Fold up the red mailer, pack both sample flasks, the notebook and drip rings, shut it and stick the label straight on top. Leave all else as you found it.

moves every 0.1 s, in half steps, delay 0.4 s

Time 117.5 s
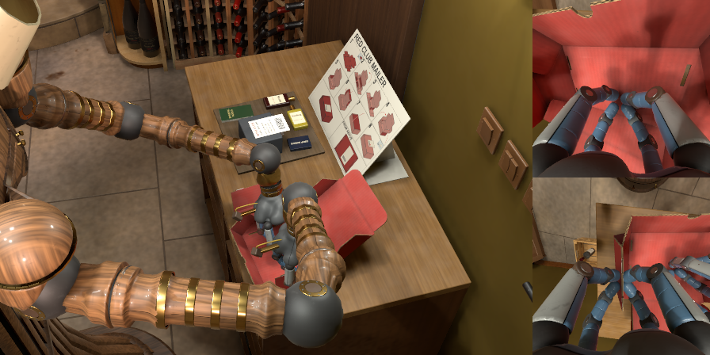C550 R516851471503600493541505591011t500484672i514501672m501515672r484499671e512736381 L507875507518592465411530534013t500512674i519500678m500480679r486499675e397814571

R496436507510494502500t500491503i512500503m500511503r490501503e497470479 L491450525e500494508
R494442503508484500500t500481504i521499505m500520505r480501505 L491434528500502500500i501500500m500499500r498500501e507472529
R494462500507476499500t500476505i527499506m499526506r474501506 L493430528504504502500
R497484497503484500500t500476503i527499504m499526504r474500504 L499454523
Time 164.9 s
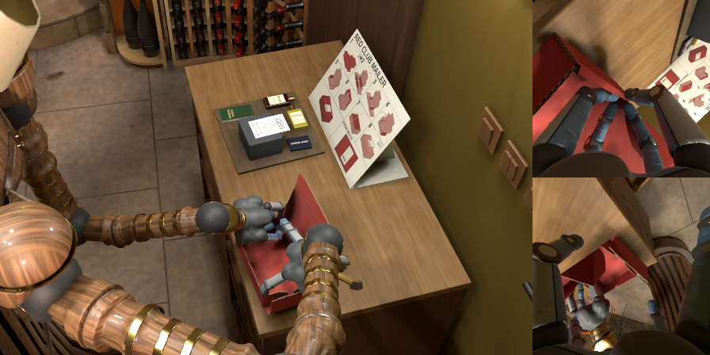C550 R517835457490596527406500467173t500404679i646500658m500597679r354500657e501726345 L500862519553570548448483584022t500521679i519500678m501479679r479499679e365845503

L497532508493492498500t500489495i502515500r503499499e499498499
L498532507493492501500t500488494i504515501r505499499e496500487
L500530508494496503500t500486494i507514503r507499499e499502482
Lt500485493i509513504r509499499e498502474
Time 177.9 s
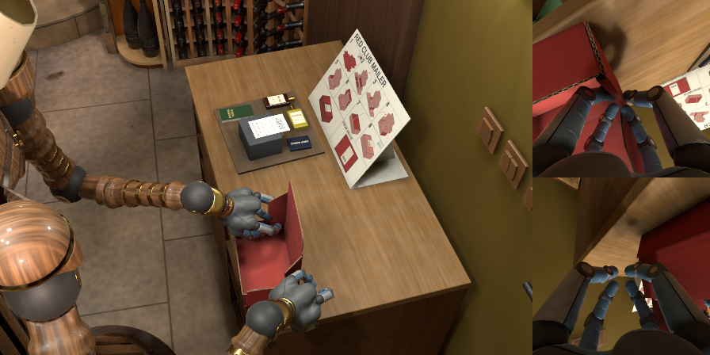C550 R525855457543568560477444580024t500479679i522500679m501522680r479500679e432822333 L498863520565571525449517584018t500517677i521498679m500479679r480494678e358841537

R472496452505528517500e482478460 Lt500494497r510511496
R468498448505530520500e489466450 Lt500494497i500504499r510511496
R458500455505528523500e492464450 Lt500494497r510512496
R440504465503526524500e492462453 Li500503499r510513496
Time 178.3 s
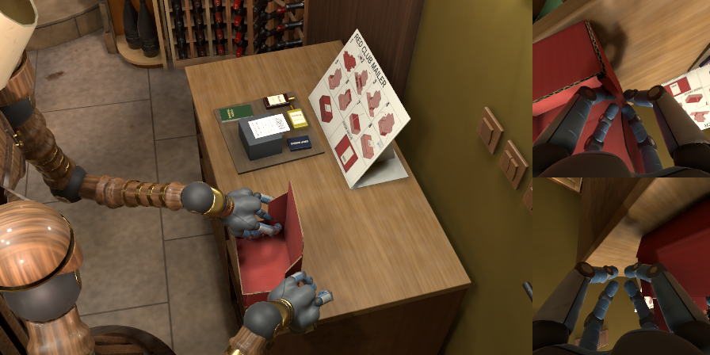C550 R524855455544568558482443580023t500479678i521500679m500521679r479500679e430822333 L498863519566571525449517584020t500519678i521500679m500479679r480495679e358841536

R422510475502524526500e496460455 Lt500494497
R407512483503524527500e505452452 Lr510511495
R400516487503522527500e516448452
R397516489503520530500e524446458 Lt500497498r505503497
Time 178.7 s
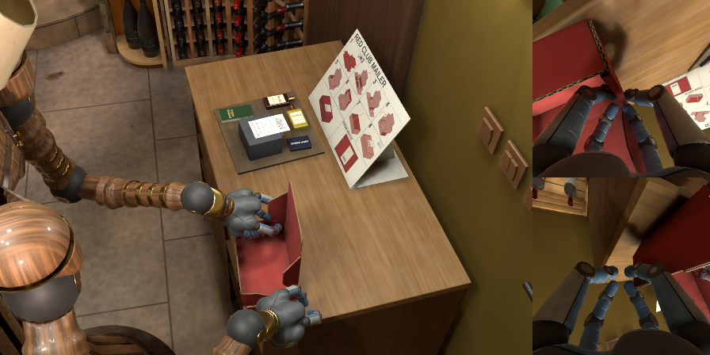C550 R515855444545573551510439579023t500479678i521500679m499521679r479500679e426816323 L499863519566571525449517584021t500520678i521501679m500479679r480497679e358841536

R397516492503522530500e531450469 Lt500498499r497497501
R398516502502522528500e539460480 Li499506500r495495502
R408520528503518524500m501499500e561480506 Lt500499500i497506500r495494502
R429522561502514520500e586506540 Lr496493502
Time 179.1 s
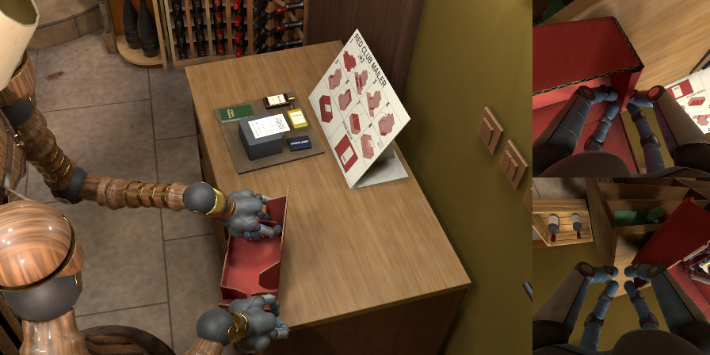C550 R495858440539580545536441573023t500479678i521500679m500521679r479500679e426807313 L499865519564573524449517584019t500518677i521498678m500479679r485509676e359841536

R446524586502512514500e582540574 Li496505499r498495501
R456524599502508511500m505499500 Li494504498m495501499
R463522601503506509500m506499500 Lm494501500
R471520595501506507500m512499500 Lt500490495i492503497
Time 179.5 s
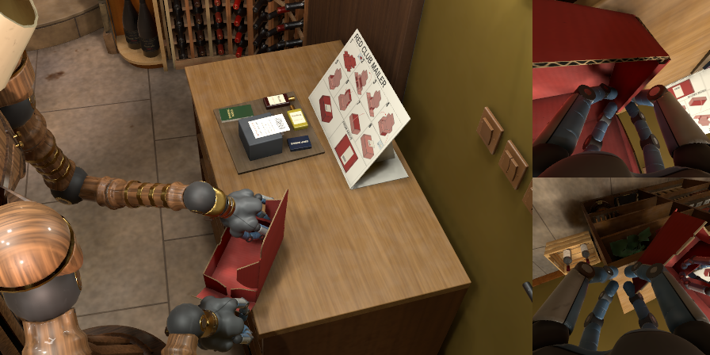C550 R474862442531585542558448563023t500479678i521500679m497521679r479500679e433799309 L498865519564573523450517585024t500522679i524500680m504478679r481504678e359841536

R489518579503502506500i508502505m517499501 Lt500488494i491503496m491499501
R516520556504494504500i510504506m519501501 Lt500484493i491501496m488496502
R531522536506488503500i512505507m521502502r503506502 Lt500481492i491500496m487494503
R539524524507484502500i509507506m520500501r499512502 Lt500480491i492500496m486493503
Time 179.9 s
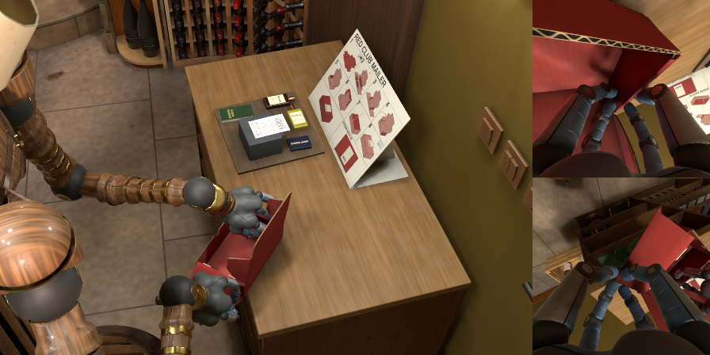C550 R467866460528587540567452557021t500479678i514498675m485520678r479497678e444811326 L499864521565573521452517586026t500528682i525502681m509482677r480500679e358840538

R543528517507482502500t500505498i500507501m513494498r502513500 Lt500478490i492500496m486492503
R548530513506482500500t500509496i493506497m510488494r506513498 Lt500477490i492500496m485491504
R549532509504482499500t500511494i489506495m509483491r510513496e507488490 Lt500476489i493500496m484490504
R551530507504484496500t500513494i488504494m509481490r511509495e499496493 Lt500476489i494500496m483490504
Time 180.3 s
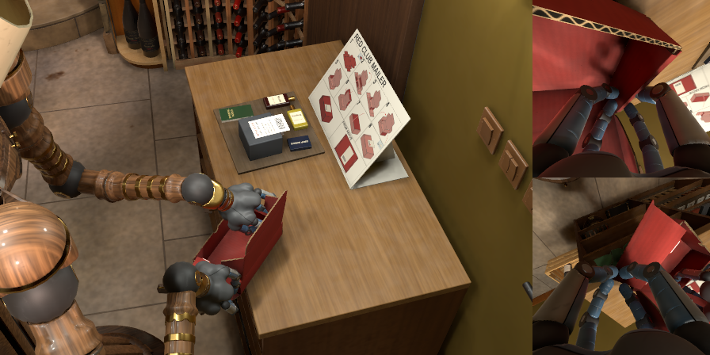C550 R468865465526588540567454559020t500478679i516494675m490519678r481487675e447816335 L498863522566573520455517588026t500530682i522502680m508484677r480500679e358839540

R549528506504484496500t500516492i489501493m509481489r512502493e509488495 Lt500476488m482490504
R554524508504484496500t500517492i490500493m508481488r512502492 Lt500476488m481490504
R539522513506486497500 Lt500476487m483491502
Ri493500496m508483490r511503493 Li497502499
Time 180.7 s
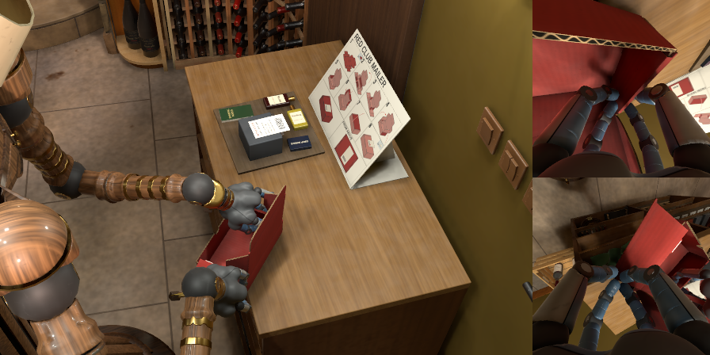C550 R474865464518588543560455566015t500479677i508500672m491514675r486498673e451810330 L498864524564573522453515587024t500526681i520500679m505482677r479500679e358840539

R515522519 Lt500476487m486493501
Li499502500m487494501r502499498
Lt500476487
R509520519t500512495i495500496m508484490r510503494 L503506468t500475487i500502501m488495501r503498498
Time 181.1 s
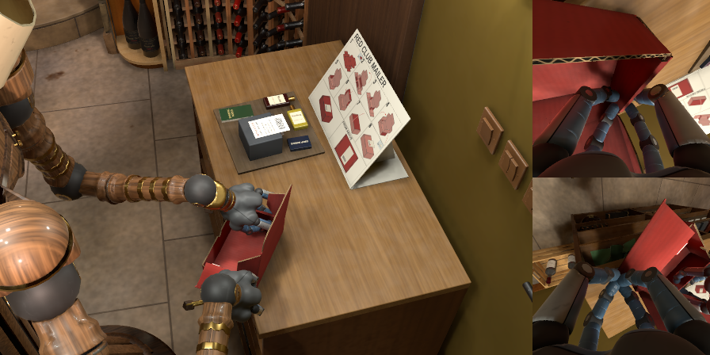C550 R480866461514588545553455572008t500483674i504500669m492511674r488497672e455804327 L498865524563574523452514586026t500523680i518499677m498478680r478501680e358840538

R507516516504500499500 L501506472497494497500i501503501
R505512512 L501506477i501503501m488495501
R504508510501498499500t500510495i496500497m508485491r509503494 L501506483497494497500t500475487i501504501m489496501r504499499
R508506506501496499500t500509496i497500498m508486492r508503495 L499504484499492499500t500476486i502505501m489498500
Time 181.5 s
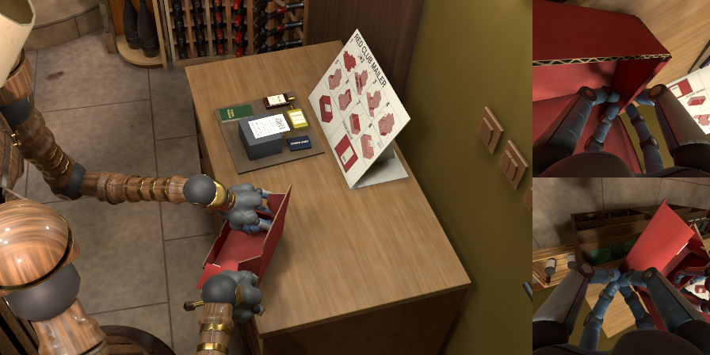C550 R480866461514588545553455572008t500483674i504500669m492511674r488497672e456804327 L498864524563574523452514586025t500523680i518499677m498478680r478501679e358840538

R520508504503492497500t500508496i499500499m508488493r506503496 L501502483499486499500m490499500
R533508500504486499500t500507497i499500500m508489494r505503497 L502502479500480497500t500479487i501507501m492502499
R542510499503482500500i500499500 L505502479500478497500t500480488i500508501m493503499
R550510500501480499500t500506498m508490495r504503498 L506502480499476499500t500481488m494504498r502500499
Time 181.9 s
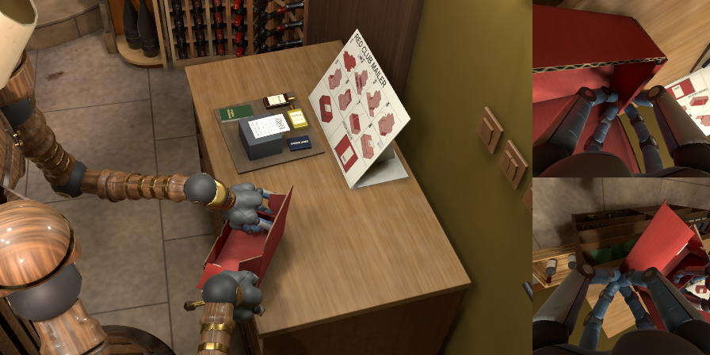C550 R481865461514589544553456572007t500484675i504500669m492512674r488497672e456804327 L498865525564574522453514587025t500519679i519497678m496475681r479499679e358840540

R554510502503480497500r503503498 L506504480500474500500i500508500m494505498
R557510502504478499500i501500501m508491496 L508504479501474499500t500482489i499508499m495506498e520518402
R559510505503476500500t500505498i502500501m508492496r502503499 L508502479501474499500i499509499m496506497
R562508508501474499500t500504499i503500502m508493497r501503500 L508502479501472499500t500482489m497507497
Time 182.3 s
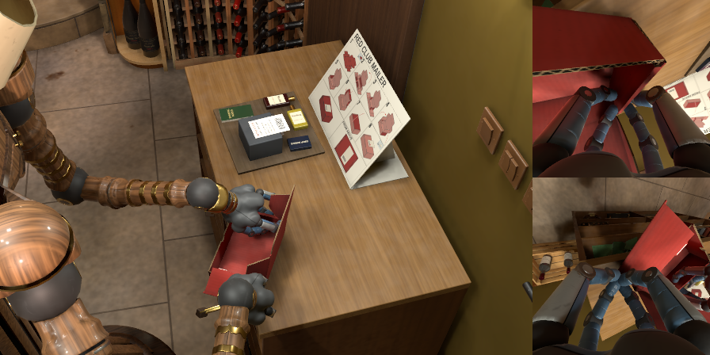C550 R487865458509589545545456577007t500484675i505500670m492512674r488497672e461798325 L499865524562574527446515583024t500518678i521497680m497474681r480499679e359841535

R565508511503474497500t500503499i503500502m508495497r500503500 L508504479500472497500t500483489m497508496
R565508514504474499500i503500502m508495498r499503501 L506504480500472500500i498509498m498508496r501500499
R562508516504474499500t500502499i504500502m508496498 L506504480500474500500t500483490i497509498m499509496
R559508519504474499500t500502500m508497499r498503501 L506502480501474499500m500509496r501499499e528484389
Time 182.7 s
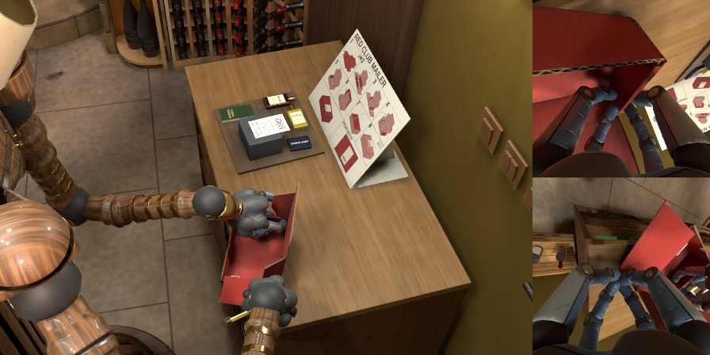C550 R499865457501589546532456584007t500484675i506500670m492511674r488497672e471787325 L501865523557574537433515573024t500518678i522499680m496475681r480500679e363844519

R557508523503476497500 L508502482501474499500t500484490m501510495
R554508526503476497500i503499502m507496498r499503500 L509502483501476499500t500484490
R551508526503478500500t500502499r500503500 L511500482501478499500t500484491i496508498m502511495
R547508527503480500500 L509500483501478499500m503511494
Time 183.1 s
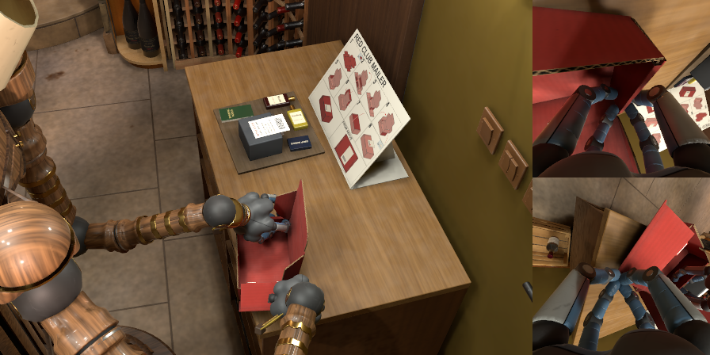C550 R513865457492588546516455588008t500484675i507501671m493512674r487497673e481779330 L502865522549574546422515561024t500519678i522500679m496476680r479501679e367844494

R540508528503480497500r500503500 L509500483501480499500m503511495r502497500
R533508527503482497500t500503499i502500502r501503500e524504546 L508502485501484499500t500484492i495507498m504512494
R527508526504484499500t500504498i500500501m507493496r503503498e521504543 L506502486499486499500m504512494
R518508525504488499500t500505498i498500500m507492496r504503498 L508500488499488499500t500484492i494507498m502509496r502496499
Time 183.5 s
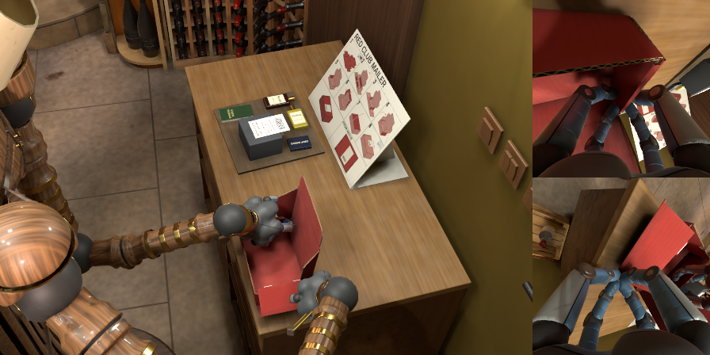C550 R525865459485588544502456590008t500484675i508500671m493512674r486497673e488776339 L503865522541574553413514547023t500520678i522501679m496477680r479501678e373840479

Rr504503498 Lm500506497
Rr504503498 Lt500485492m499505498
Li494506497m498503499
Ri500499500m507493496r503503498 Lm497502499
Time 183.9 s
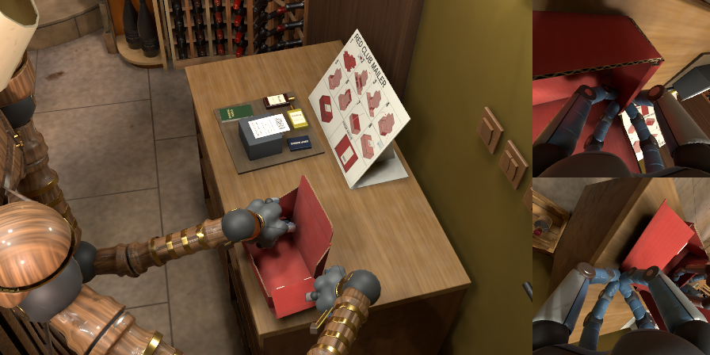C550 R534865462480588542490455589008t500484675i507500671m493511674r486497673e494775347 L504865521535574557408515537017t500520678i522501679m502483677r479501679e377837470

R494508511t500504499i501500501m507494497r502503499 L503500489t500488493i497506497m497498500r499496499
R495504510i502500501 L502496493t500489492m497496500r499495498
R496502507501498501500r501503500 L500488494500500500500t500490493m496495501
Rt500503499i503499502m507495498r500503500 L497480494t500491494i498505497m496495501r499496499
Rt500501499i504499502m507497498r499503500 L495478494499506499500t500492495m497495501
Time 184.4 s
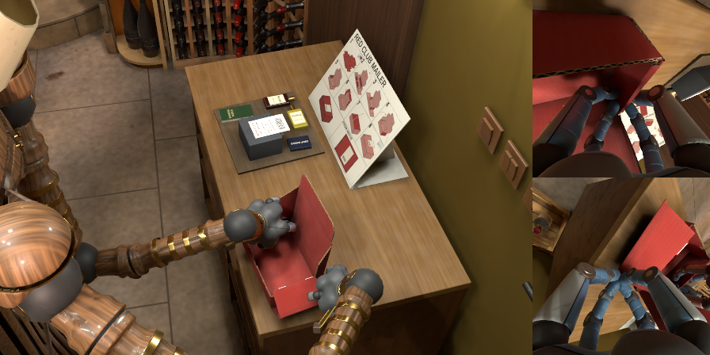C550 R534865463480588542489455589007t500484675i506500671m493511674r487497673e494775348 L504865521535574558408515536016t500520679i522501680m502484677r479501679e378836469

Rt500501500i505500503m507499499r497503501 L493484496500518497500t500494496m498496501r499499500
Rt500500501i506500503m506500500r497503502 L490492498500528497500t500495497i498505499m499497501e465526562
Rt500501500i504500503r499502501 L492496500497532497500t500497498m501499501e463528581
R496502507501500499500i503499502m506499499r501502500 L493500501497534497500t500501501i500501500m502501500r502501500
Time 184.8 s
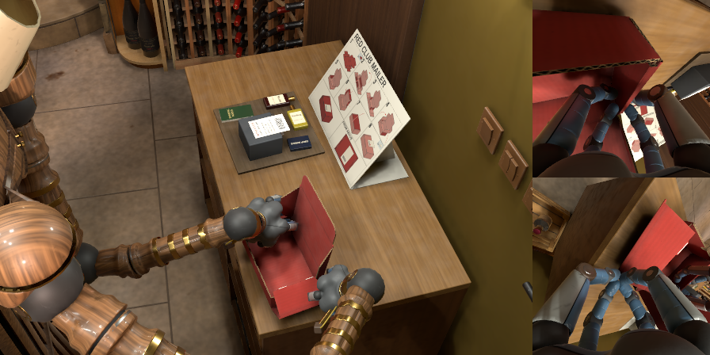C550 R534865462479588542490455589007t500484676i507500672m493512675r486497673e495775349 L504863521535574557408514537020t500519677i522501678m500479677r477498678e379836468

Ri503499503m505500500r501501500 L493502501497534497500i496499498m502506497r507500497
Ri504499503m505501500r500501500 L494498503497534497500t500498499i491499496m501511495r513499494
Rt500499501i505499504m505501501r499501501 L496496501499530499500i492500496r513496493
R496502507m505501501 L496498501497526500500m500505498r511498495
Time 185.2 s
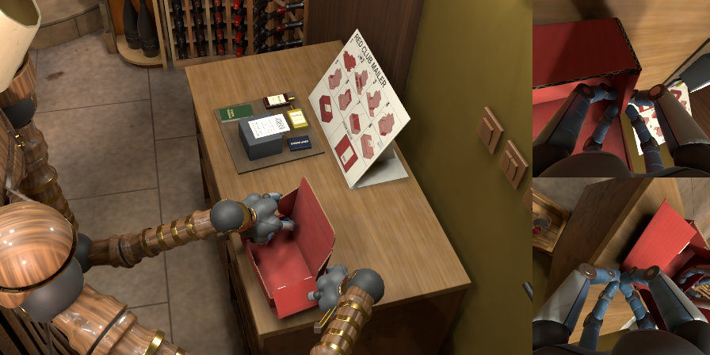C550 R534865463479588542489455589008t500484676i509501672m495512675r483499675e494775349 L503861520546574549417517553022t500518676i522501677m498476678r475499678e371841481

Rm505501501r498501501 L494502500497524500500t500499500i495502498m499500500r509497496e487492586
Rt500499501i506500504m504502501 L493506498497524500500t500500501i496502499m500498501r508496497
Rt500498501i508500504m504504501r497500501 L494512500497520500500i497502499m500497501r507495497
Ri508500505m504504502r497500501 L496520498t500501501i498502499m500497502r507493498
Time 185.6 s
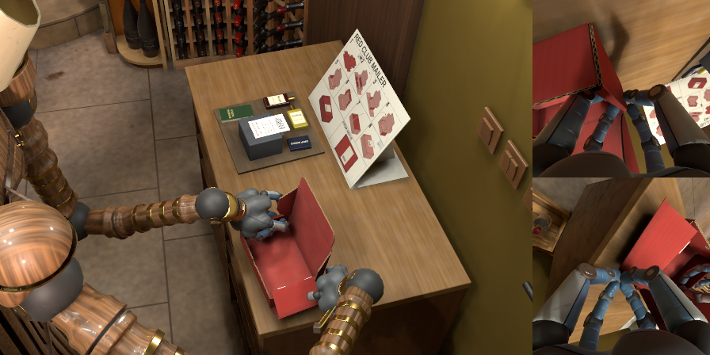C550 R534865463479588542490455589009t500484676i509500672m495513675r483499675e494775348 L502860520558573536432518571014t500517676i521498677m500484675r476503678e365845510

R497500503t500497501i509500505m504505502r497500501 L497520497i499503500m500497502r506492498
R502492493t500498501i508500505m504502502r499500501 Lt500502501i500503500m500496502r505492499
R505484482t500501500i505500503m503500500r502500499 Lr504491499
R509478472t500503499i501501501m501496498r505500498 L499500499500502500500t500505501i502503501m500495502r501496500
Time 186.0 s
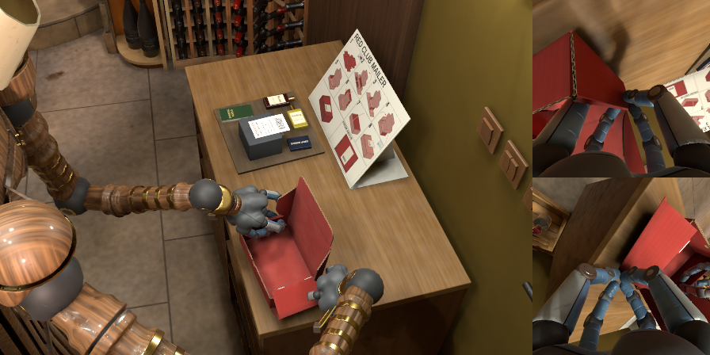C550 R534865463480588542490455589010t500484677i509500672m496514675r481500676e494775348 L502862520563573526444520581014t500518677i521497677m500484675r475508678e362842529

R514476462t500497502i506500503m500504502r500500502 Lt500504501i502505501m500496502r501495500
R517476451501498499500t500496502e491488473 L497498503t500503501r501494500
R513484464e495490483 Lr500496500
R503494486i502500501 Li500500501
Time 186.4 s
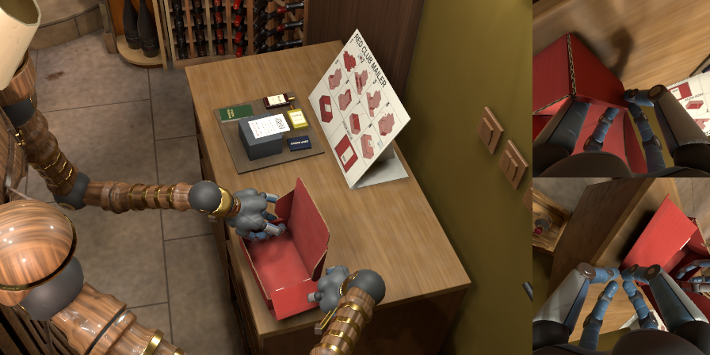C550 R535864461479588542490455589015t500482678i515500676m500517677r479500677e494774346 L502865520563573524445520581020t500520678i522496678m500480677r476506679e361842531

Rm500501500 Li500499500
R499500501
Lr500501500
R499494487504504499500
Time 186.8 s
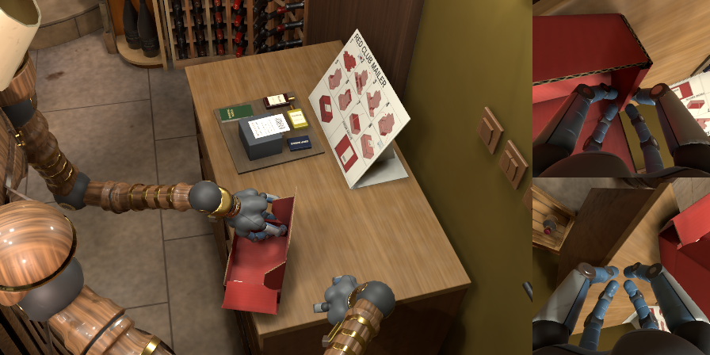C550 R538859451480588543489454588021t500480679i520500679m500520679r479500679e491772340 L502865519563573524446520582027t500524679i524501679m500477679r476499679e361842531

R503488462511510498500 L497498503
R503488453517516495500 L494498503
R494496467524522494500 L496498501
R489500483527524494500e425550446
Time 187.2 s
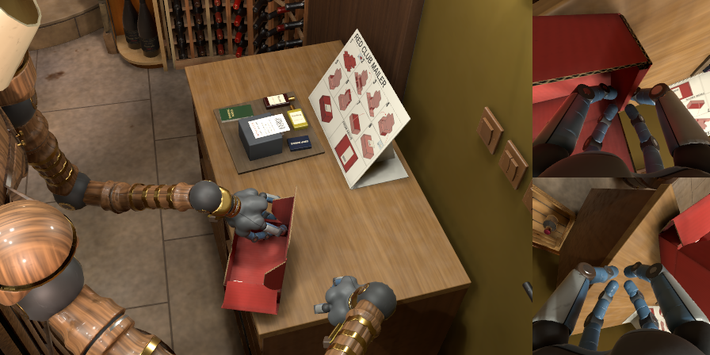C550 R539860451479588543489454588022t500479679i521500679m500521679r479500679e491772341 L502865520563573524446520582028t500524679i524500679m500476679r476500679e361842531

R486502488527524494500e422554455
R483504488527520491500e415562462
R482506489530516485500e406572470
R480508494530510483500
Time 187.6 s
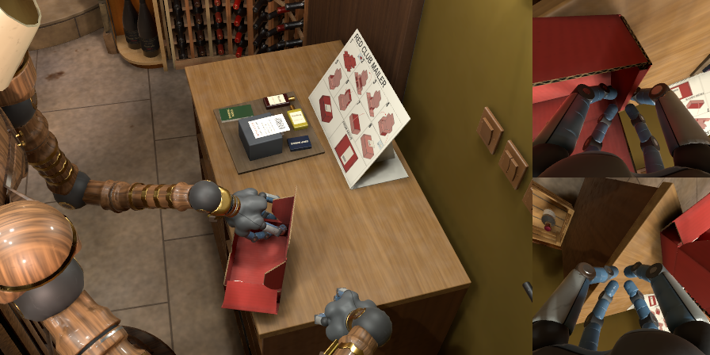C550 R539858444488582556497444583022t500479679i521500679m500521679r479500679e480778328 L502864520564573524446520582028t500524679i524500679m500476679r476500679e361842532

R476512498528500480500
R474514502525494474500
R474516502524494473500
R480512502519494479500
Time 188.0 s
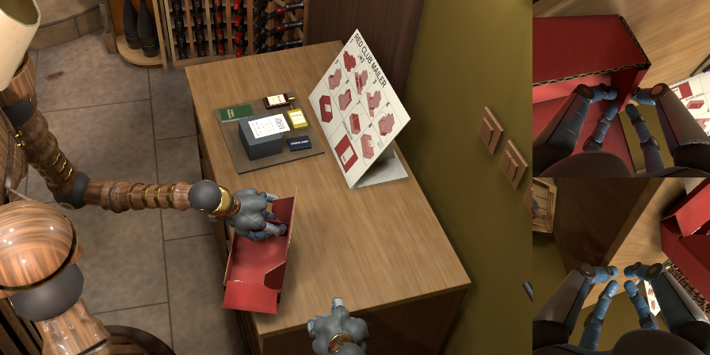C550 R537858442504569573504427568022t500479679i521500679m500521679r479500679e461791319 L502865520563573524446520582028t500524679i524500679m500476679r476500679e361842532

hold
R496500501
R499500501500500500500
hold
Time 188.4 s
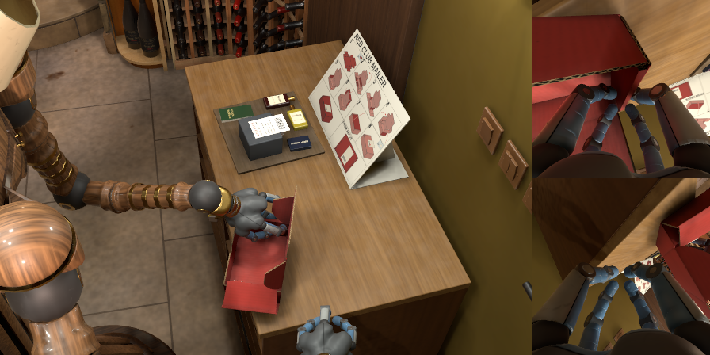C550 R532861442513551585488416553022t500479679i521500679m500521679r479500679e441808320 L502865520563573524446520582028t500524679i524500679m500476679r476500679e361842531

R497498500
hold
hold
R496498501 L496500504
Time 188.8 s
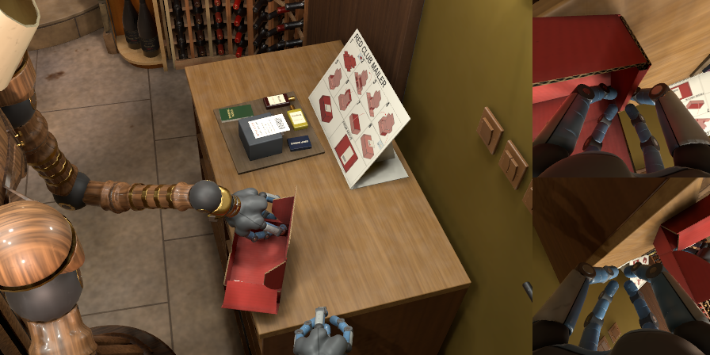C550 R531862442514547587484414549022t500479679i521500679m500521679r479500679e437811322 L502865520563573524446520582028t500524679i524500679m500476679r476500679e361842531

hold
hold
hold
L499498501500490500500
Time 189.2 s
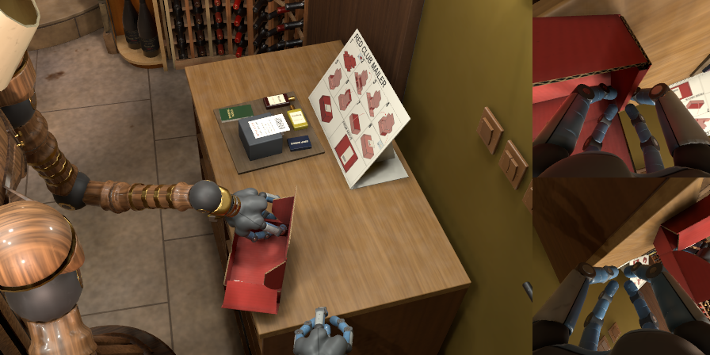C550 R531862442514547587484414549022t500479679i521500679m500521679r479500679e437811322 L502865520563573524446520582028t500524679i524500679m500476679r476500679e361842531

L500498500500480500500
L503498497501474499500
L504498499501472499500
L501500501500472500500
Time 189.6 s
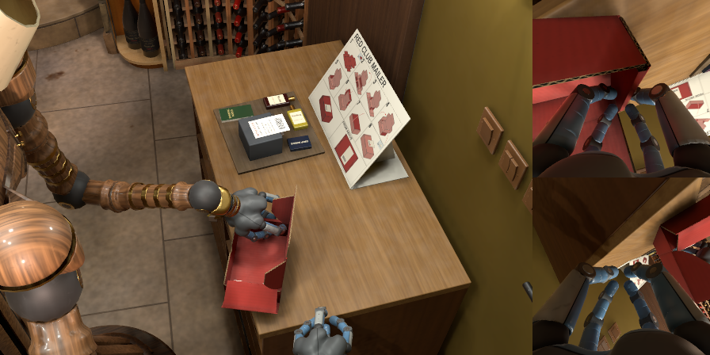C550 R531862442514547587484414549022t500479679i521500679m500521679r479500679e437811322 L501865520564573524446520582028t500524679i524500679m500476679r476500679e361842532

L501500501500472500500
L501500501501474499500e520492363
L501500501501474499500
L503500503503474500500
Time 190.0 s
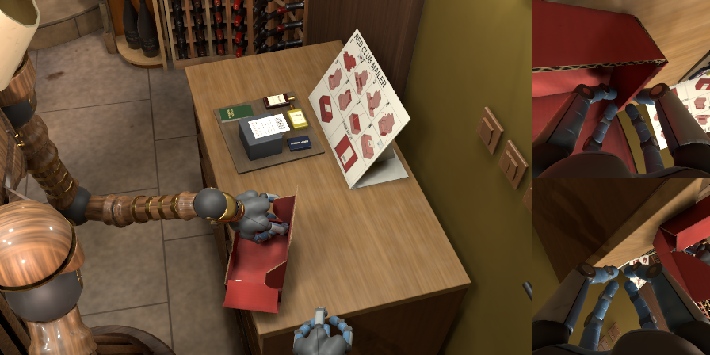C550 R531862442514547587484414549022t500479679i521500679m500521679r479500679e437811322 L502864521558573535432520571028t500524679i524500679m500476679r476500679e364844516

L504498502503476500500
L503498503501478499500
L503498503501480499500e529482451
L501498501501482499500
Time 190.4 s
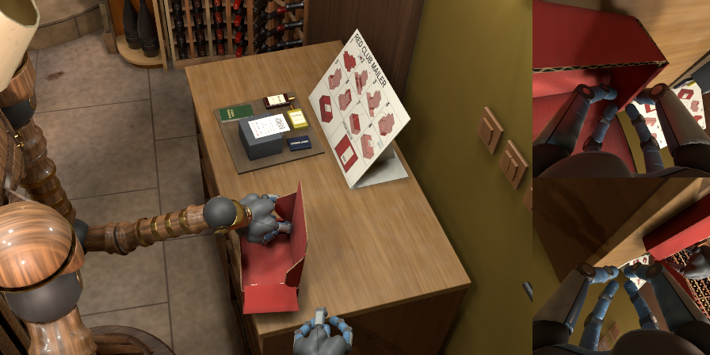C550 R531862442514547587484414549022t500479679i521500679m500521679r479500679e437811322 L503865521550574545420520556028t500524679i524500679m500476679r476500679e368843489

L501498501500486500500t500503500i503500500m499497500r497500500
L499496501500502500500t500507500i506500500m499493500r494500500
L494492503500514500500m499492500
L483476497500512500500t500503500m500495500
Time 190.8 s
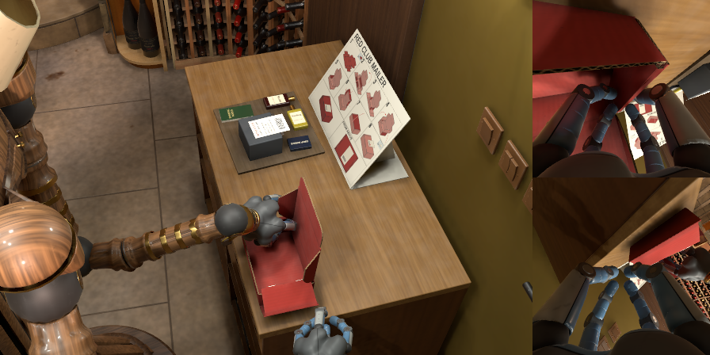C550 R531862442514547587484414549022t500479679i521500679m500521679r479500679e437811322 L504865522542573554412520542028t500524679i524500679m500476679r476500679e374839475

L475460491m500499500e487506512
L474452486
R499498499 L472454488497502500500t500503500i504500500m500498500r497500500
L470466498489508497500t500509500i509500500m500492500r491500500
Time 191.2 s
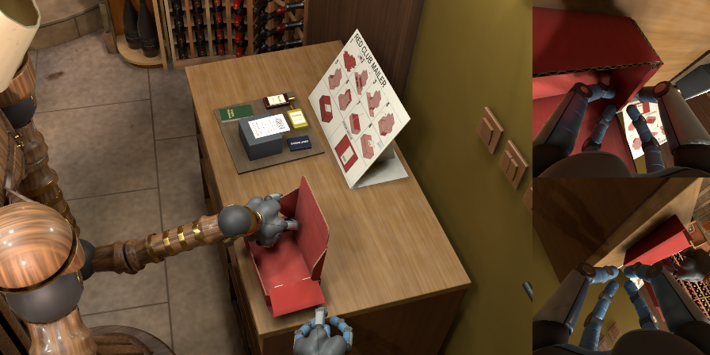C550 R531862442514547587484414549022t500479679i521500679m500521679r479500679e437811322 L504864522542573554411520542039t500529679i528500678m500471679r472500679e374839474

L470480506480516494500t500514500i514500500m500486500r486500500
L474490510480516494500t500516500i517500500m500483500r483500500e474520590
L484492509485514495500e483512576
L488494508486512497500t500506500e489502521
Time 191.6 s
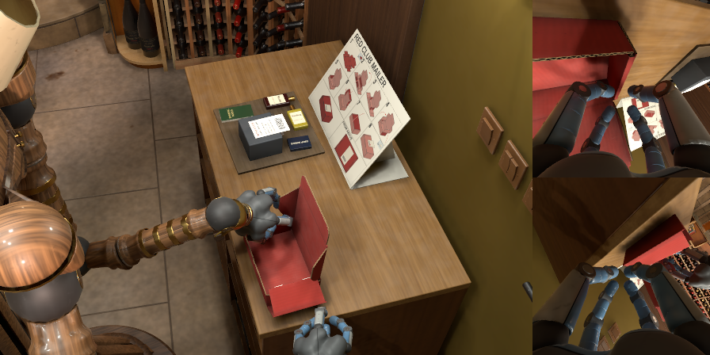C550 R531862442514547587484414549022t500479679i521500679m500521679r479500679e437811322 L499855519544574552413520544041t500530679i530500679m500470679r470500679e371840476

L486498505485512498500e483498470
L479500506480516496500
L474498513476520492500
L474498519473522492500
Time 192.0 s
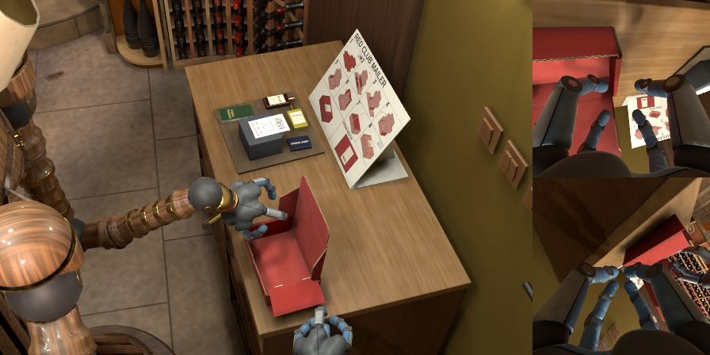C550 R531862442514547587484414549022t500479679i521500679m500521679r479500679e437811322 L495851520552577537419530550075t500548679i547500679m500453678r453500679e365844495

L475496518473522492500
L478496518473522492500
L477498516475522493500
L478496515475522493500
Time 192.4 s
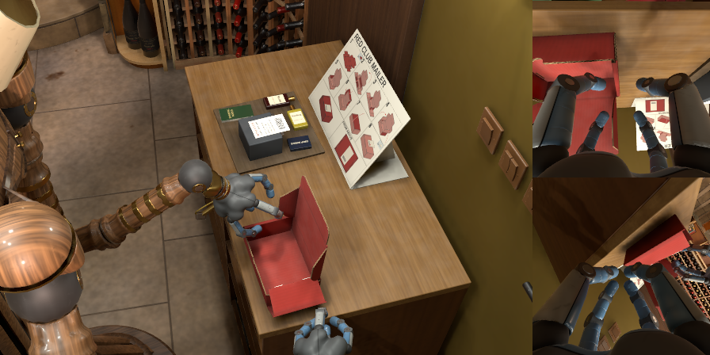C550 R531862441514547587484414549022t500479679i521500679m500521679r479500679e437811322 L492851521558579519427541555079t500549679i550500679m500451679r451500679e361843484

L478496515473522492500
L481500515472522496500
L484504515470518503500
L491508514471512513500
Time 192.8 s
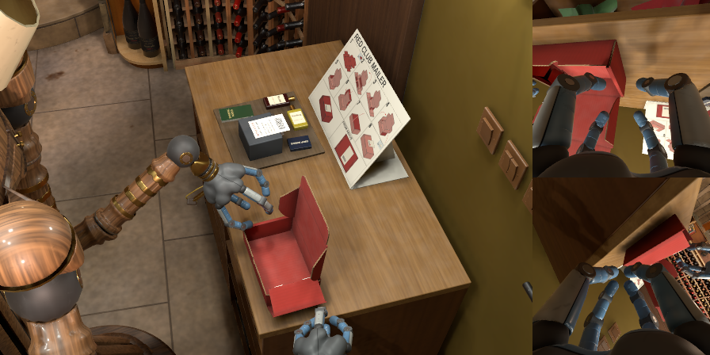C550 R531862442514547587484414549022t500479679i521500679m500521679r479500679e437811322 L487851524564577493439556557079t500549679i550500679m500451679r451500679e360843483

L500512511474504522500
L505514509478500526500
L507516507479498528500
L507518507479498530500e510486625
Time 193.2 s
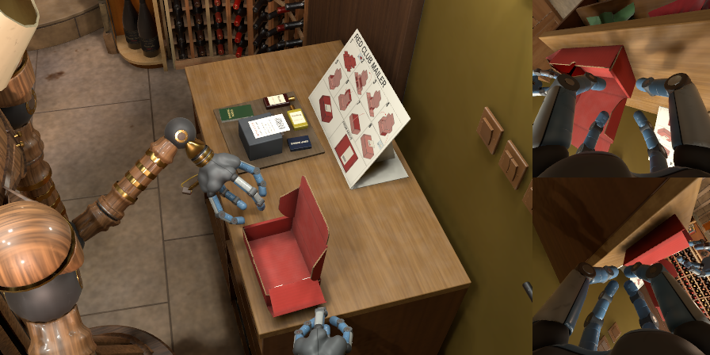C550 R531862442514547587484414549022t500479679i521500679m500521679r479500679e437811322 L483850525563571468449569552079t500549679i550500679m500450679r451500679e362844492

L507518507479498530500
L507518510481498529500
L508516509481498529500
L508516509481496529500
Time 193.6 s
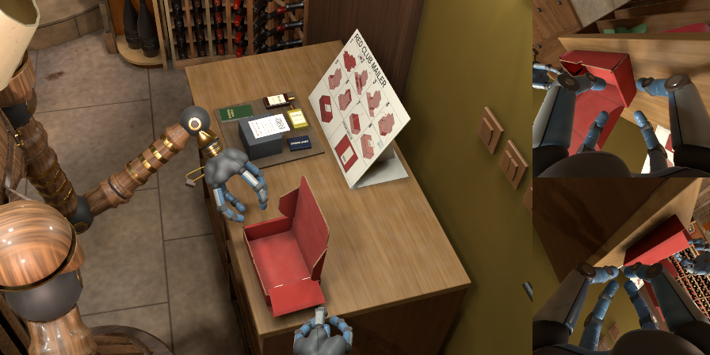C550 R531862442514547587484414549022t500479679i521500679m500521679r479500679e437811322 L484854527550574454437567540079t500549679i550500679m500451679r451500679e364844515

L507516507482496528500
L504510504490498515500
L500502503
L497498500500500500500
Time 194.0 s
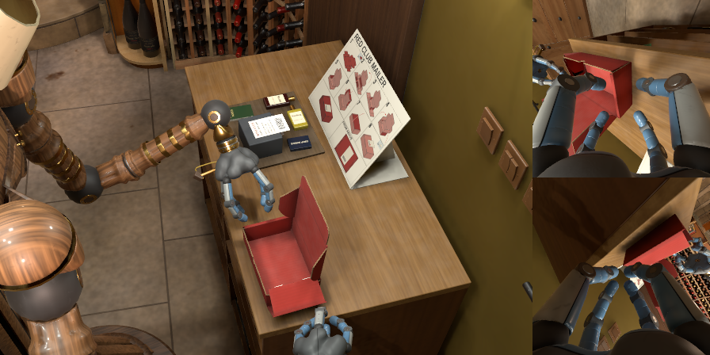C550 R531862442514547587484414549022t500479679i521500679m500521679r479500679e437811322 L486858528533576444422556529079t500549679i550500679m500451679r451500679e369839537

hold
R496500504 L499502501
R484504518500504500500e499500499 L504514499500508500500
R469508534500508500500 L509524495500514500500
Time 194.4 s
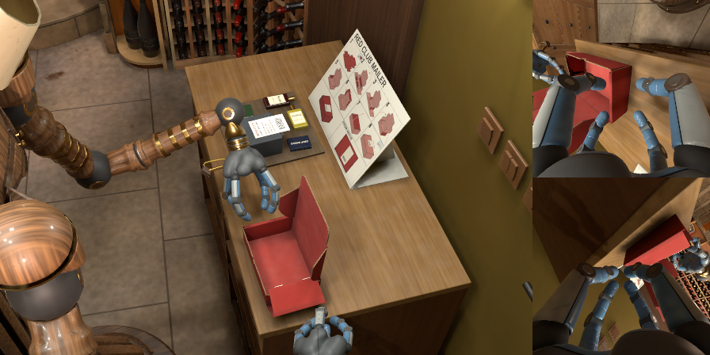C550 R531862442514547587484414549022t500479679i521500679m500521679r479500679e436811322 L487860528524574438415547523079t500549679i550500679m500451679r451500679e373836545

R465510541499508499500 L507524499499510499500
R465508538499508499500 L500520503499504499500
R476504525500506500500 L496518504
L496518504
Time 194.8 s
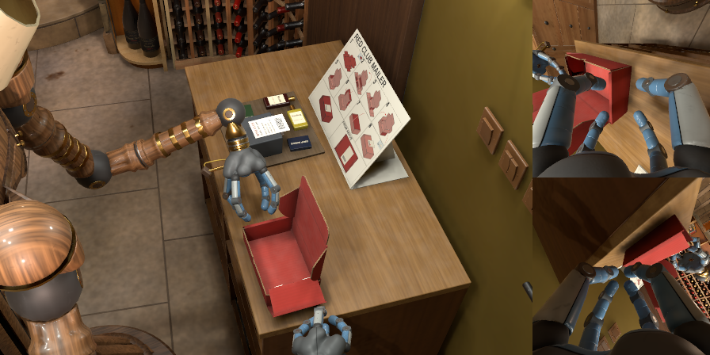C550 R530862443515547587484414549022t500479679i521500679m500521679r479500679e436811322 L487861528523575437415547525079t500549679i550500679m500451679r451500679e374836546

L496516501i499502500
Li497505500m497504500
Li496506500m496506500
Li495507500m495507500
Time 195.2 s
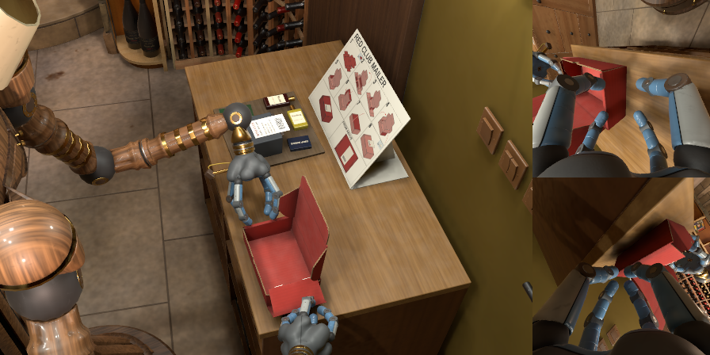C550 R524864451520547586487414550022t500479679i521500679m500521679r479500679e433813322 L488866528520574435417548529081t500549679i551498679m501449679r451500679e375835548

Li494507500m494507500
Li493508500m494508500
Li493509500m493508499
R500498500 Li493510500m493509499
